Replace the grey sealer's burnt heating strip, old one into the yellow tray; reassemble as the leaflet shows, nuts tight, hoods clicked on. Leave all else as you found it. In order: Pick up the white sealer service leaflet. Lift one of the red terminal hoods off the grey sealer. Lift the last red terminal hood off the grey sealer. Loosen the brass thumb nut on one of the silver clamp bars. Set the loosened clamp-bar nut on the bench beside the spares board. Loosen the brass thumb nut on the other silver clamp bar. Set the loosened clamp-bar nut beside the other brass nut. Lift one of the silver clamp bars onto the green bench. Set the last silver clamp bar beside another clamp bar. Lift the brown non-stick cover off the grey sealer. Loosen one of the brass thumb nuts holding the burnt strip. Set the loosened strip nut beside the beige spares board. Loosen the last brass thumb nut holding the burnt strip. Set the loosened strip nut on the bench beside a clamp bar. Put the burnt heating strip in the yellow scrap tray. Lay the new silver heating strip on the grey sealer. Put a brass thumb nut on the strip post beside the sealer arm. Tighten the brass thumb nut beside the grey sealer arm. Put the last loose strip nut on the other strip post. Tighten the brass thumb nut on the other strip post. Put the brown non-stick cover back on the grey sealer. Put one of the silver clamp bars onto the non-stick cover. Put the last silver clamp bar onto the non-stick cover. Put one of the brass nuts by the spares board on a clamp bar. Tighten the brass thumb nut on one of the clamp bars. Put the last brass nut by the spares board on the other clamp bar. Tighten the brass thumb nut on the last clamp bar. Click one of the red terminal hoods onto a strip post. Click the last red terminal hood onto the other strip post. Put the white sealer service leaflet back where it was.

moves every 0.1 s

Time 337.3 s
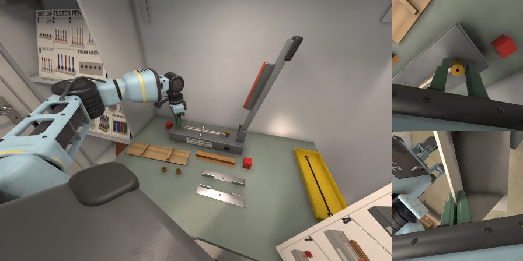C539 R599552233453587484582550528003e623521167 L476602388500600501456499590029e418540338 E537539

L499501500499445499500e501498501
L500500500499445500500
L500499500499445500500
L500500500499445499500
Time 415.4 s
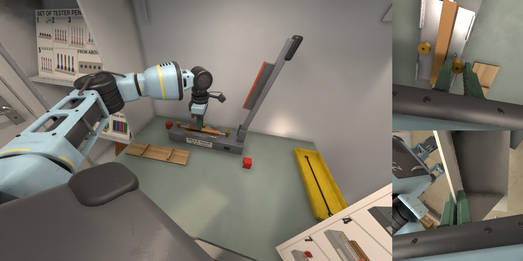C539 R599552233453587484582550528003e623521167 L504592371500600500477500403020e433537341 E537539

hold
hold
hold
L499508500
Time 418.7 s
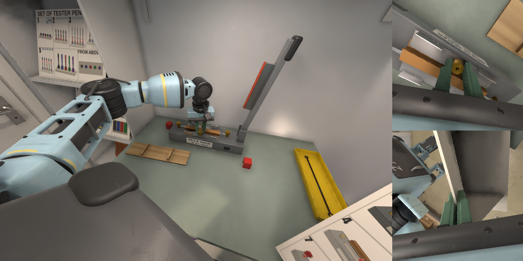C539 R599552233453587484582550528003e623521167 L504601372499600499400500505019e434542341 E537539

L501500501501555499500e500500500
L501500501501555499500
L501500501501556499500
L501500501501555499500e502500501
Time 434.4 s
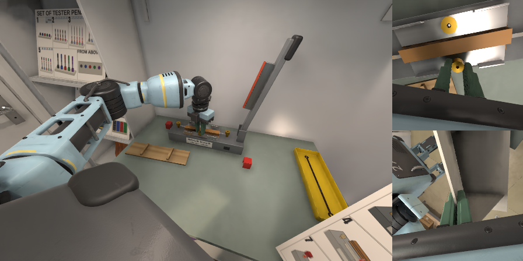C539 R599551233453587484582550528003e622520167 L504601372500600500575500434020e433543341 E537539

hold
L499500500500500500500
L499500500500500500510
L499500500500500500508
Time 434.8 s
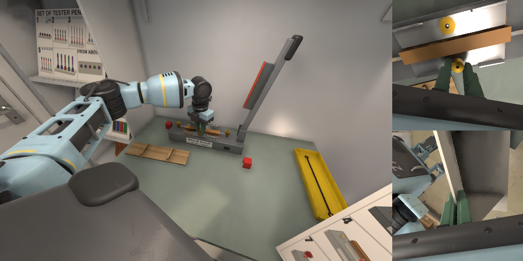C539 R599551233453587484582550528003e622520167 L504601372500600500574500432027e433543341 E537539

hold
hold
L501500500500497500500
L501500500499481500500
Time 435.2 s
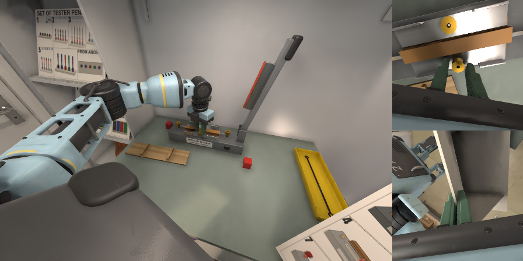C539 R599551233453587484582550528003e623520167 L504601372500600500577500436028e433543341 E537539

L500500500499463500500
L500500500499452500500e501497500
L500500500499448500500
L500499500499445500500
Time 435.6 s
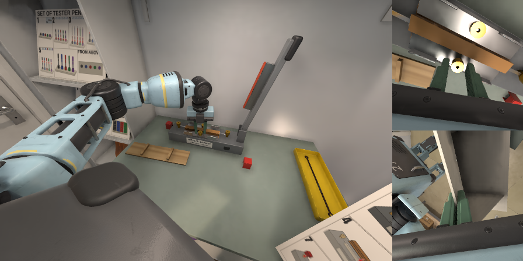C539 R599551233453587484582550528003e623521167 L504601372500600500600500503028e433542341 E537539

L499501500499445500500e499500500
L500500500499445500500
L500499500499445500500
L500500500499445500500e501498500
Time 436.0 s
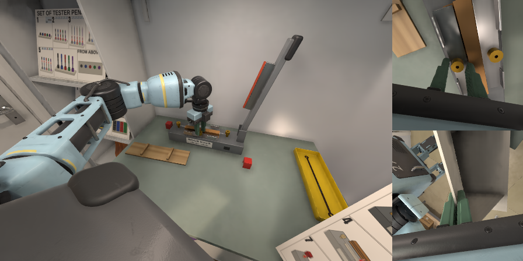C539 R599551233453587484582550528003e623521167 L504601372500600500565500576028e433543341 E537539

L500501500499444501500
L500500500499445500500
L500500499499445500500e500499500
L499499500499445500500
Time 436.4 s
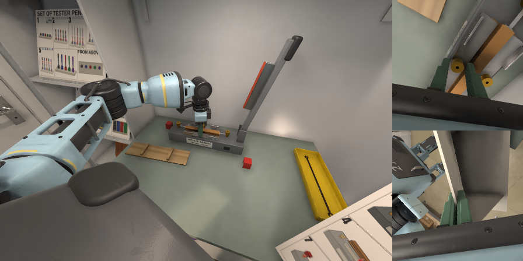C539 R599552233453587484582550528003e623521167 L504601372500600500488500599028e433542341 E537539

L500499500499445500500
L500501500499445500500e500498500
L500500500499445500500
L500499500499445500500
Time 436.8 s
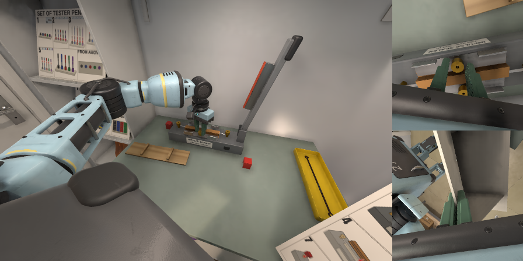C539 R599552233453587484582550528003e623521167 L504601372500600499419500558028e433542341 E537539

L500500500499445500500
L500501500499445500500e500498500
L500500500499446500500
L500499500500445500500
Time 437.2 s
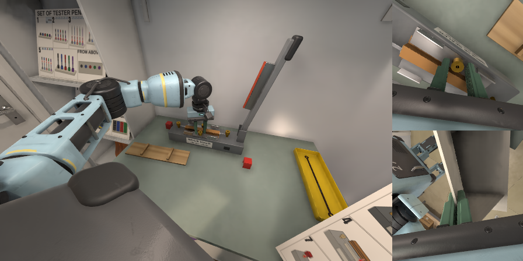C539 R599551233453587484582550528003e623521167 L504601372500600499402500480028e433541341 E537539

L500500500500444500500e500498500
L500500500499445500500
L500500500499446499500
L500500500499448500500e500500500
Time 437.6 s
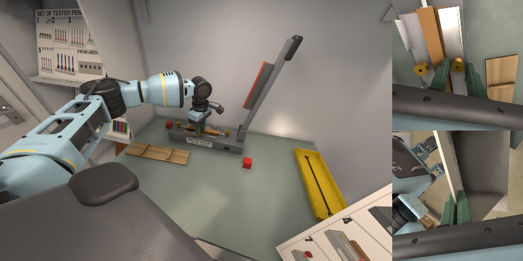C539 R599551233453587484582550528003e623520167 L504601372500600500448500415028e433541341 E537539

L500500500499455500500
L500500500500474500500
L499500500500491500500
hold
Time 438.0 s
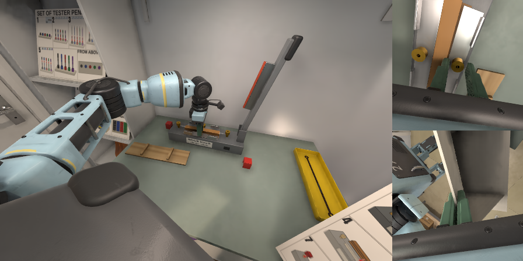C539 R599551233453587484582550528003e623520167 L504601372500600500479500402028e433541341 E537539

L500500500500500500471
hold
hold
hold
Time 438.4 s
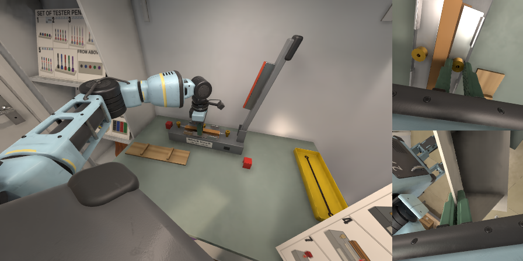C539 R599551233453587484582550528003e623520167 L504601372500600500479500402019e433541341 E537539

L500500500500503500500
L500500500500519500500
L500500500501537500500e500498500
L500500500501548500500
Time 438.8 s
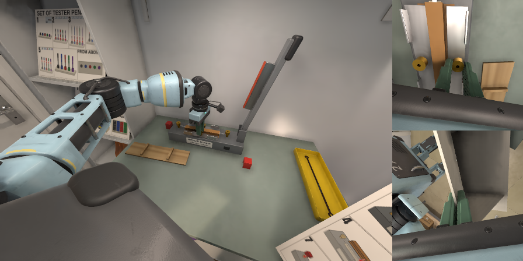C539 R599551233453587484582550528003e623520167 L504601372500600500444500417019e433541341 E537539

L500500500501552500500
L500500500501555500500e500500500
L500500500501555500500
L500500500501555499500
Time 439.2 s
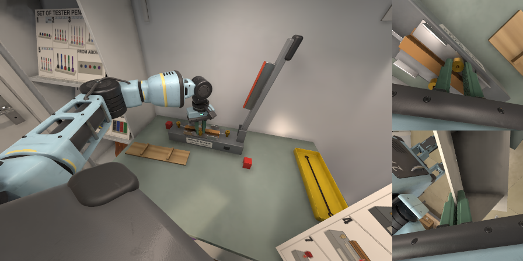C539 R599551233453587484582550528003e623520167 L504601372500600499401499484019e434541341 E537539

L500500499501555499500e499500500
L500500499501555500500
L499500499501555500500
L499500499501555500500e499500500
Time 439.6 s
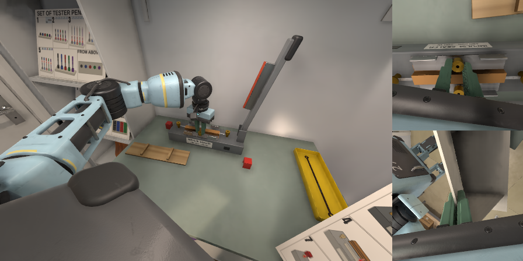C539 R599551233453587484582550528003e622520167 L504601372500600500421500562019e433542341 E537539

L499500500501555500500
L499500500501555500500
L499500500501555500500e500499500
L499500500501556501500
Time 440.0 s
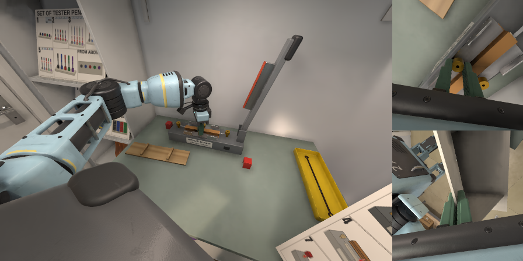C539 R599551233453587484582550528003e623521167 L504601372500600499492501600019e433542341 E537539

L499500500502555501500
L499500500502555500500e499500500
L499500500501555500500
L499500500501555500500
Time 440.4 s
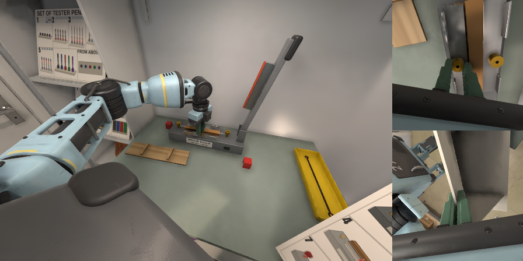C539 R599551233453587484582550528003e622520167 L504601372500600499568501573019e433542341 E537539

L499500500502555500500e499499500
L499500501502555500500
L499500501501555500500
L499500501501555500500e500500500
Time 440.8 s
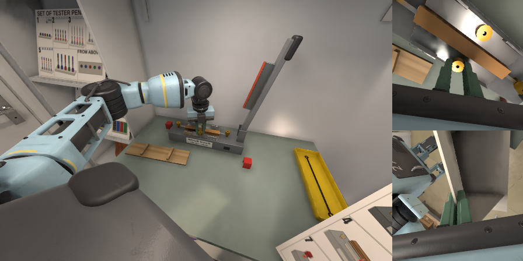C539 R599551233453587484582550528003e623521167 L504601372499600500600501499019e433543341 E537539

L499500501501554499500
L500500501501551499500
L500500501501544500500e500499500
L500500501501526500500
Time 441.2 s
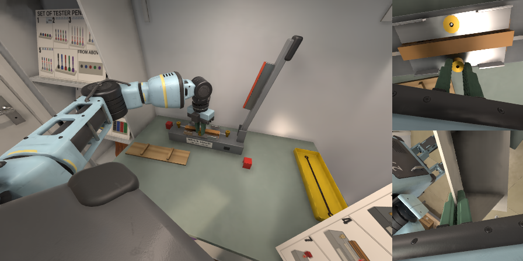C539 R599552233453587484582550528003e623520167 L504601372500600499576500435019e434543341 E537539

hold
hold
L500500501501500500500
L500500501501500500510
